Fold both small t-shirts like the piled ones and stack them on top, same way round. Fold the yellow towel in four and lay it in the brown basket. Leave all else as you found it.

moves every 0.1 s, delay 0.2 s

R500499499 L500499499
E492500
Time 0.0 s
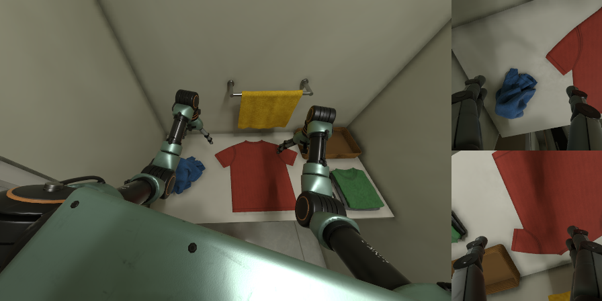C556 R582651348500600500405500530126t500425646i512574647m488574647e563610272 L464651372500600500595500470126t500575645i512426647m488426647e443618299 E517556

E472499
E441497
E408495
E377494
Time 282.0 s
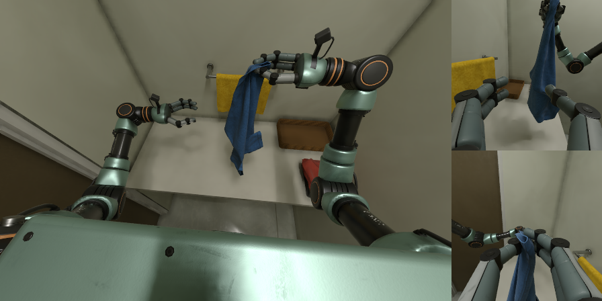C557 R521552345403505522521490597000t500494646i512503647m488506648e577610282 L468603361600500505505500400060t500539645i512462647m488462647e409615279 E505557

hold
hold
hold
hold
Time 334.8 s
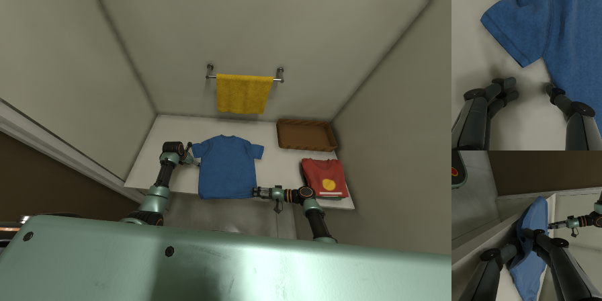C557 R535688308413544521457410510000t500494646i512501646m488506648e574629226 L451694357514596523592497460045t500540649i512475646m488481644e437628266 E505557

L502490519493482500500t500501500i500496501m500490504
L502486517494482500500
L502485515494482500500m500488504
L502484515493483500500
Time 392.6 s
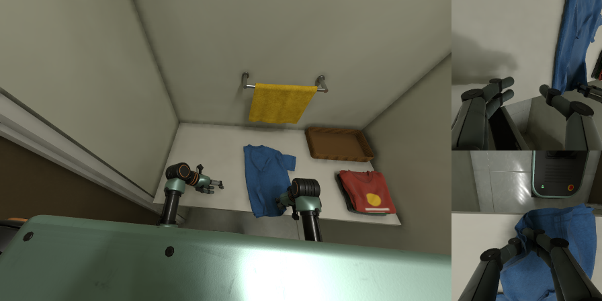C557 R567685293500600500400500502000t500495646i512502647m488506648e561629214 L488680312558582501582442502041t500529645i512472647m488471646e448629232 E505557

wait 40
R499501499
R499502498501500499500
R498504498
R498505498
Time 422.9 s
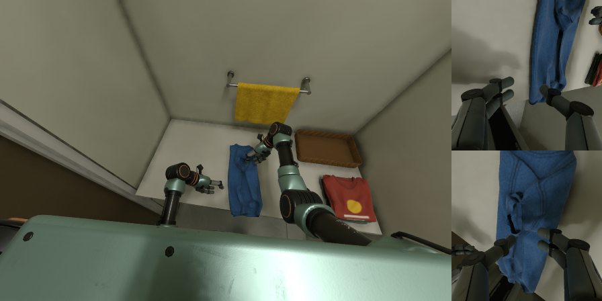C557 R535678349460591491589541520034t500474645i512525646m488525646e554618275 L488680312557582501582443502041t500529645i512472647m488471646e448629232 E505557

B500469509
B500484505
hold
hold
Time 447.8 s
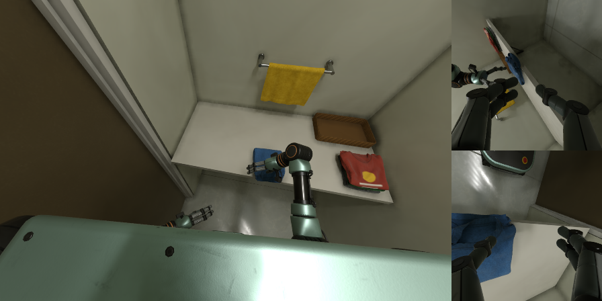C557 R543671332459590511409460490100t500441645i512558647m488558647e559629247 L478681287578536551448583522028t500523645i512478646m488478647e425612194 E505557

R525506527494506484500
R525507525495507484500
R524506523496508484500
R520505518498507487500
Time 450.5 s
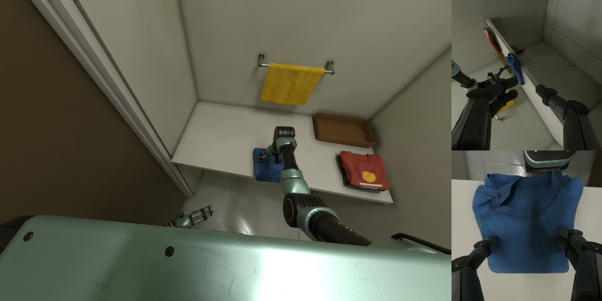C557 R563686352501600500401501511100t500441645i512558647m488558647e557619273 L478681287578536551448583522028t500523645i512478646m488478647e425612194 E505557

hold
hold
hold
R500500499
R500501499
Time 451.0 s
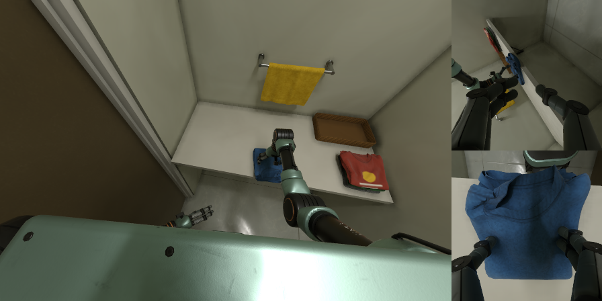C557 R563689352501600500401501511100t500441645i512558647m488558647e557619273 L478681287578536551448583522028t500523645i512478646m488478647e425612194 E505557

R500503499
R500504499
R500504499
R500504499
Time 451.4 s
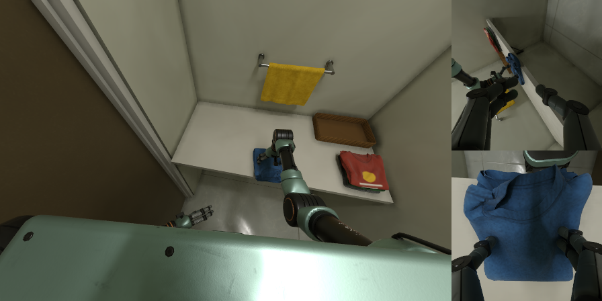C557 R563690352500600500401501511100t500441645i512558647m488558647e557619273 L478681287578536551448583522028t500523645i512478646m488478647e425612194 E505557

R500504499
R500504499
R500499499m500500499
hold
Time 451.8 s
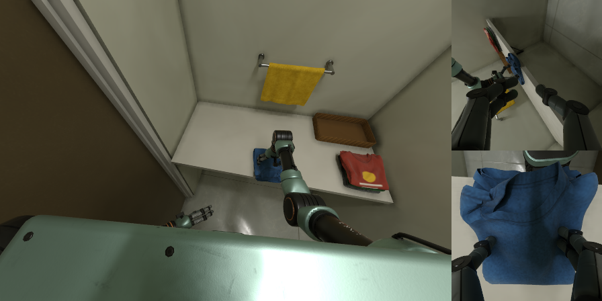C557 R563692352500600500401500511100t500441645i512558647m488558647e558619274 L478681287578536551448583522028t500523645i512478646m488478647e425612194 E505557

hold
Rt500500501
hold
hold
Ri500500499
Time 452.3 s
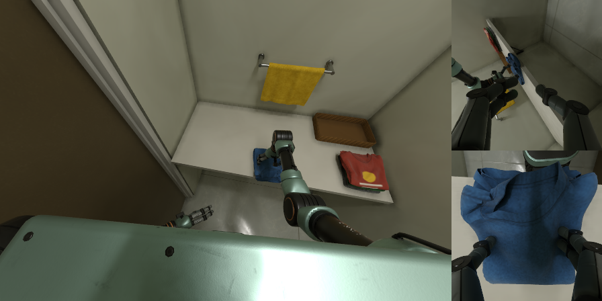C557 R563691352500600500401501511100t500441646i512558647m488558646e558619274 L478681287578536551448583522028t500523645i512478646m488478647e425612194 E505557

hold
Rm500501501
R501500499
R501501499
Rt500500499
Ri500500501
Rt500500499
hold
Rm500499500
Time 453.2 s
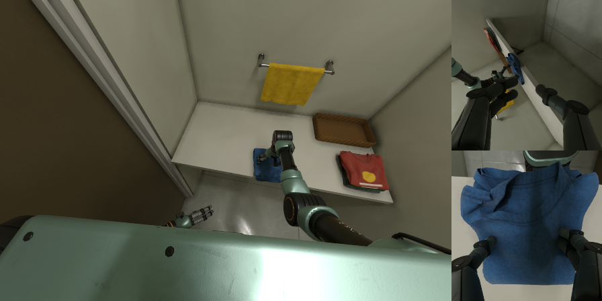C557 R563691352501600500401501511101t500441645i512558646m488559647e558619274 L478681287578536551448583522028t500523645i512478646m488478647e425612194 E505557

R500500499
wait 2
R501500502500501500500i500499500m500500499
R502500505500502501500t500500501
R504500508501503501500
R505500509501504500500
R505501509500505500500
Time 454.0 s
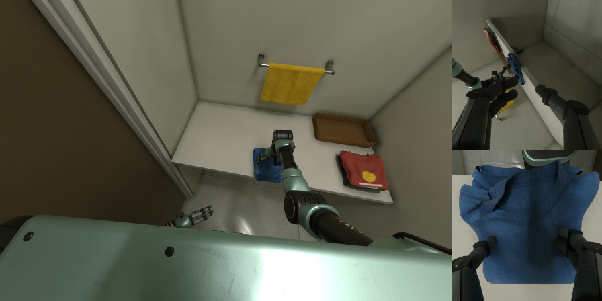C557 R563691353500600500401500513100t500441645i512558647m488558646e558618275 L478681287578536551448583522028t500523645i512478646m488478647e425612194 E505557

R505500509500506500500
R505500509500508500500
R506500508500511500500m500500501
R507500506500514500500i500501500
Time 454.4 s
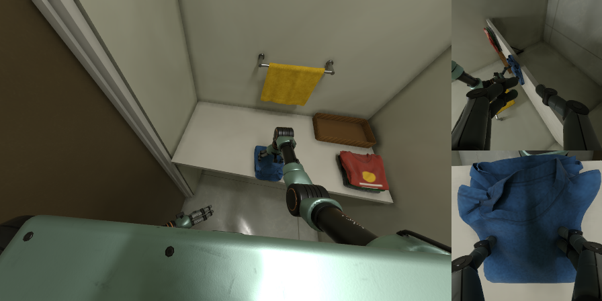C557 R565692357500600500402500520100t500441646i512558647m488558646e560615280 L478681287578536551448583522028t500523645i512478646m488478647e425612194 E505557

R508501503501516500500
R508500501501517500500
R508501499500517500500
R508501500500517500500
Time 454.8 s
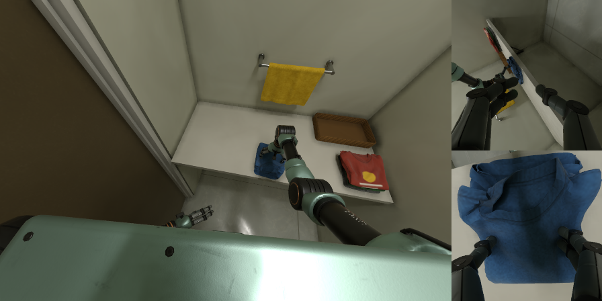C557 R568692360500600500408500540100t500441646i512558647m488558647e562612283 L478681287578536551448583522028t500523645i512478646m488478647e425612194 E505557

R508501500500517500500t500499499
R508500500500517500500m500499500
R508501500500517500500
R509501500500518501500
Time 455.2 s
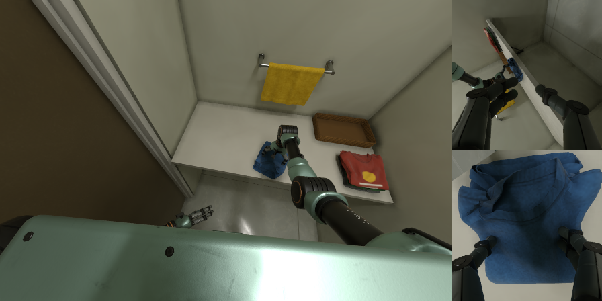C557 R571692360500600500420500561100t500442646i512558647m488559647e563611284 L478681287578536551448583522028t500523645i512478646m488478647e425612194 E505557

R509501500500519501500
R507501500500514500500t500498500
R504500499500507500500
Ri500499500
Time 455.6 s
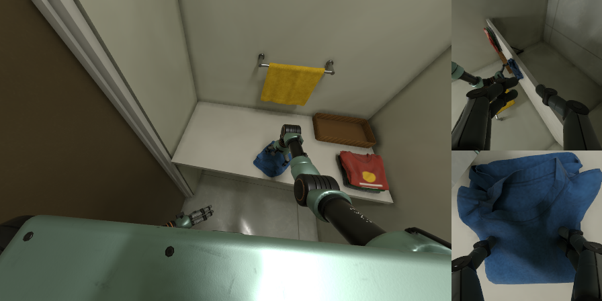C557 R574692361499600500438500578100t500441645i512558647m488558647e565610285 L478681287578536551448583522028t500523645i512478646m488478647e425612194 E505557

hold
hold
Rt500499501
R502501498500504500500
R504501497500511499500
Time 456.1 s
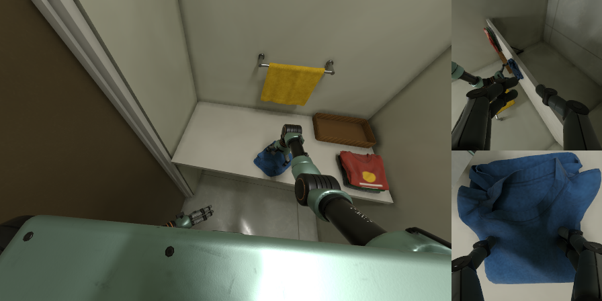C557 R575692361500600500441500581100t500440645i512558647m488558647e566610285 L478681287578536551448583522028t500523645i512478646m488478647e425612194 E505557

R507501496499517499500
R508501495499519500500
R508501496500519500500
R508501496500519500500
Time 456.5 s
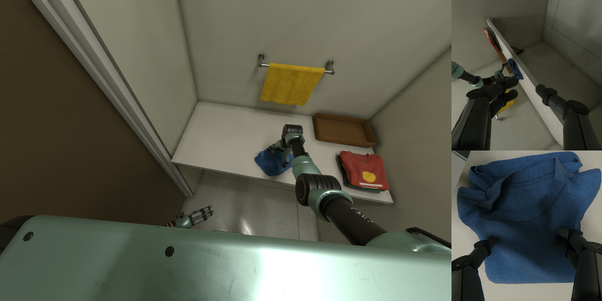C557 R577692360501600500455501589100t500441646i512558647m488558647e567610285 L478681287578536551448583522028t500523645i512478646m488478647e425612194 E505557

R508501496500519500500t500500499
R508501496500519500500i500501500
R508501496500519500500
R508501496500519500500
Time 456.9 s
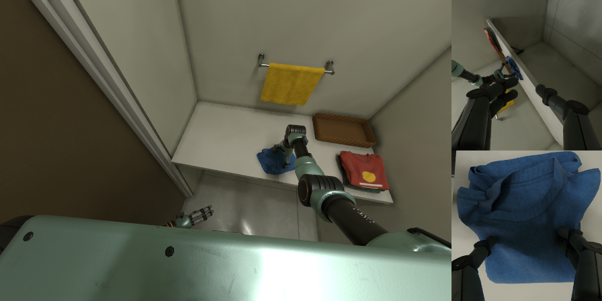C557 R580692360500600500481500598100t500441646i512558647m488558647e568610285 L478681287578536551448583522028t500523645i512478646m488478647e425612194 E505557

R508501496500519500500
R508501497500519500500
R508501497500519500500
R508501497500519500500
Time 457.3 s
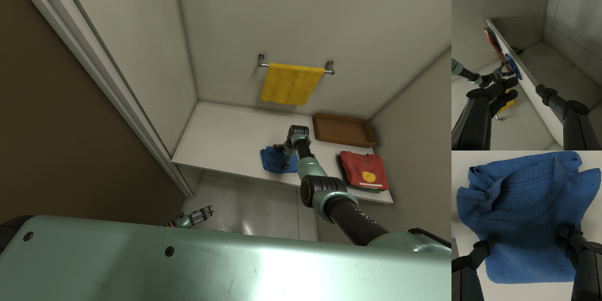C557 R583692359500600500507500600100t500441645i512558647m488558647e570610284 L478681287578536551448583522028t500523645i512478646m488478647e425612194 E505557

R508501496500519500500
R508501496500519500500
R508501496500519500500
R508501496500519500500t500500501
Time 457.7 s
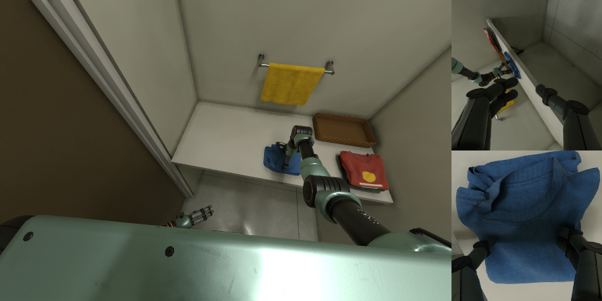C557 R586692358500600500533500594100t500441645i512558647m488558647e572610284 L478681287578536551448583522028t500523645i512478646m488478647e425612194 E505557

R508501496500519500500
R508501497500519500500
R507501496500519500500m500500499
R507501495500519500500
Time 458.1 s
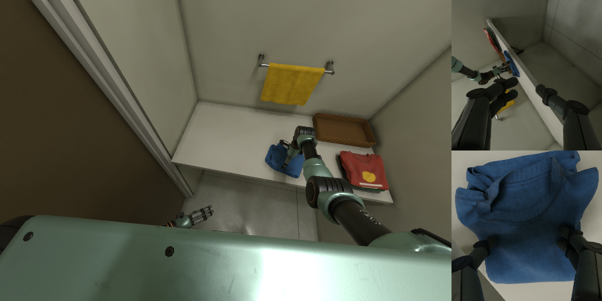C557 R590692358500600500557500582101t500440646i512558647m488558647e574610283 L478681287578536551448583522028t500523645i512478646m488478647e425612194 E505557

R508501494500519500500
R508501494500519500500t500501500m500501500
R507501494500519500500
R507501494500519499500
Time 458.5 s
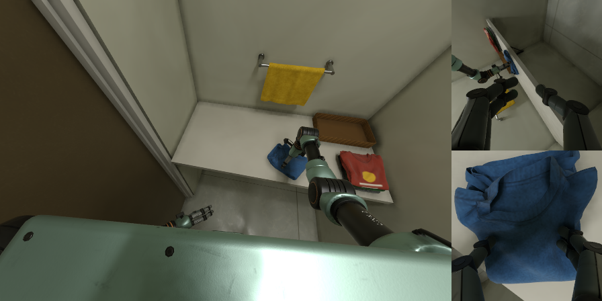C557 R593692356500600500577500564101t500440646i512558647m488557646e576611282 L478681287578536551448583522028t500523645i512478646m488478647e425612194 E505557

R507501494500519499500t500501500m500501501
R508501493500519500500
R508501493500519500500
R508501494500519500500t500501500
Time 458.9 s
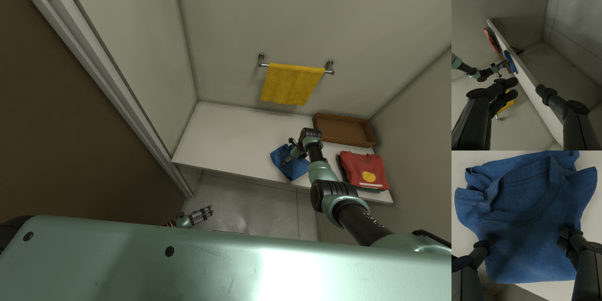C557 R595692355500600500591500542101t500440646i512558647m488558646e577611281 L478681287578536551448583522028t500523645i512478646m488478647e425612194 E505557

R507501494500519500500
R507501492500519499500
R507501491500519499500t500501500
R507501491500519500500
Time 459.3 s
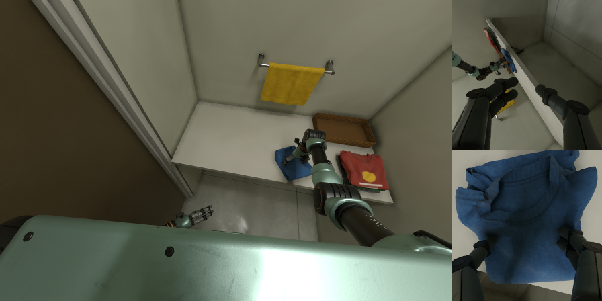C557 R598692353500600500599500516100t500441645i512558647m488558647e579612279 L478681287578536551448583522028t500523645i512478646m488478647e425612194 E505557

R507501491500519500500
R507501491500519500500m500500499
R505501488500514500500
R501501484
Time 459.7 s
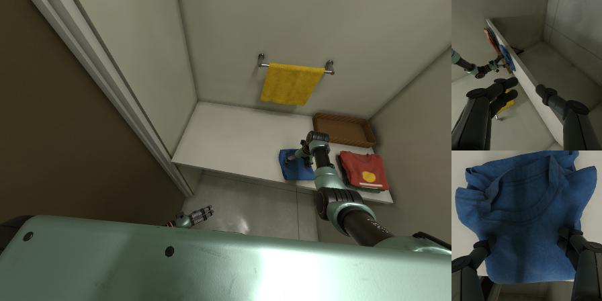C557 R601692350500600500599500489100t500441645i512558647m488558647e581614276 L478681287578536551448583522028t500523645i512478646m488478647e425612194 E505557

R497501481499502500500
R496501480m500500501
R496501483
R497501486
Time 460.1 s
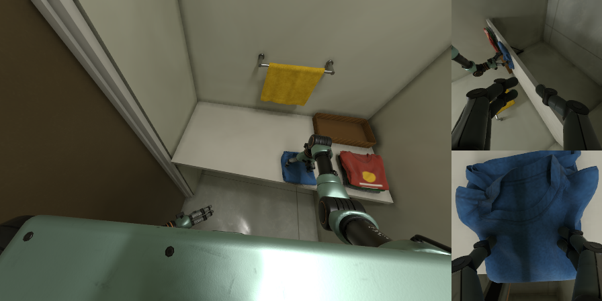C557 R601692344500600500598500479100t500441645i512558647m488558646e582617270 L478681287578536551448583522028t500523645i512478646m488478647e425612194 E505557

R498501490
hold
hold
hold
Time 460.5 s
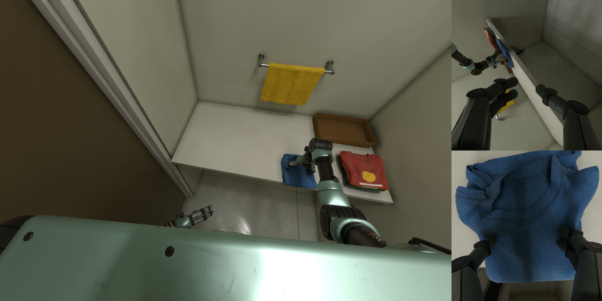C557 R601692340500600500598500479100t500442645i512558647m488558647e582620264 L478681287578536551448583522028t500523645i512478646m488478647e425612194 E505557

Rt500500501
R499501497i500500501
R498501494t500499501
R497501491500501500500t500499500
R497501490i500499500m500499500
R497502490499501500500t500503500m500498500
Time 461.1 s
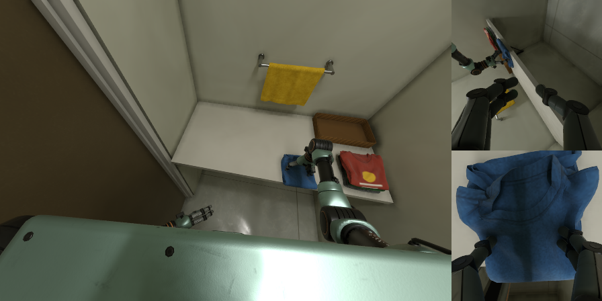C557 R600692339500600500598500479100t500441646i512558647m488558647e582620263 L478681287578536551448583522028t500523645i512478646m488478647e425612194 E505557

R498501491499501500500t500507500i500496500m500495500
R498501492500501500500t500508500i500496500m500495500
R499501494t500506500
Rt500503500
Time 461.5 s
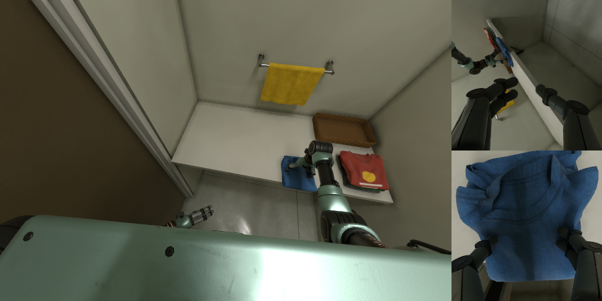C557 R600692337500600500597500477095t500444646i512557647m488556647e583622260 L478681287578536551448583522028t500523645i512478646m488478647e425612194 E505557

Rt500501500i500499500
Rm500499500
R500500498
R499496497
R499490497
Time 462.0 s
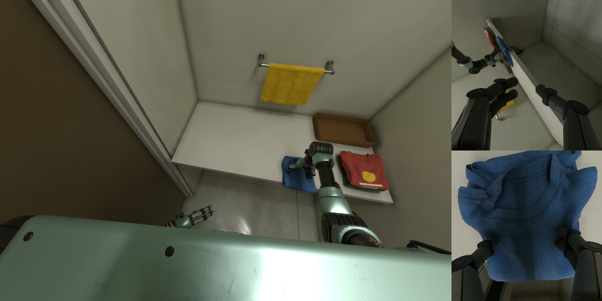C557 R599692336500600500597500477091t500447646i512555647m488554647e583622259 L478681287578536551448583522028t500523645i512478646m488478647e425612194 E505557

R499484498t500499500
R500479499
R500476500t500499500
R499477500t500494500i500504500m500504500
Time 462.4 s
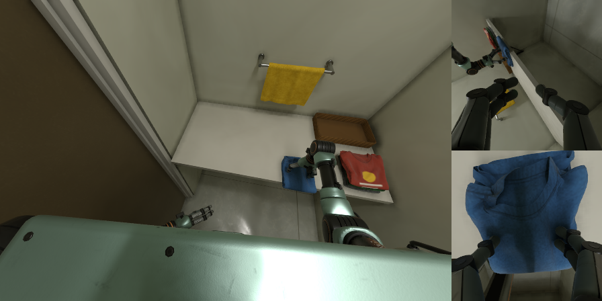C557 R599688335500600500597500477090t500447646i512555647m488554647e583622258 L478681287578536551448583522028t500523645i512478646m488478647e425612194 E505557

R499482500
R500488499
R500493499
hold
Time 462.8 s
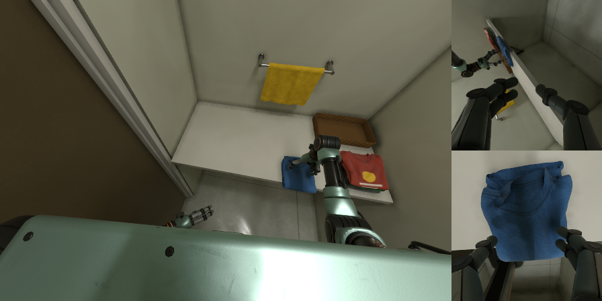C557 R599680336500600500597500477098t500442646i512557647m488557647e585622257 L478681287578536551448583522028t500523645i512478646m488478647e425612194 E505557

hold
hold
B500499499
B498496491
B494491476
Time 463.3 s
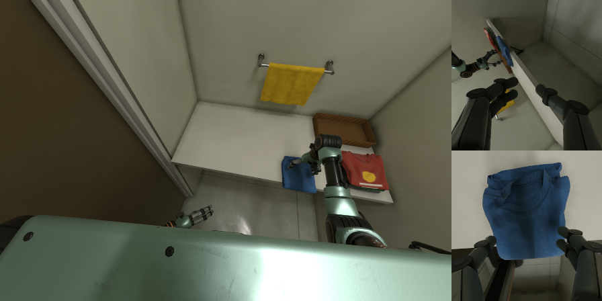C557 R599679336500600500597500477100t500441646i512558647m488557647e585622257 L478681287578536551448583522028t500523645i512478646m488478647e425612194 E505557

B489486460
B485480446
B482476435
B480474429
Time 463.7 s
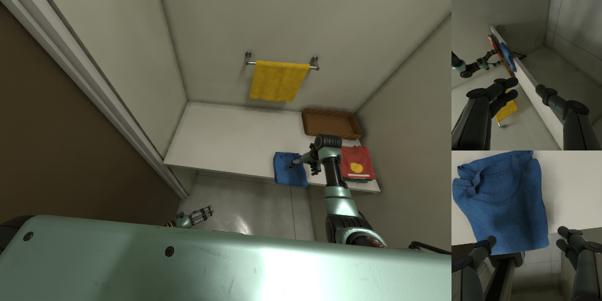C557 R600679335500600500597500477100t500441646i512558647m488557647e585622259 L479681286579536550448583522028t500523645i512478646m488478647e425612192 E505557

B479473426
B480474428
B482477434
B485480443
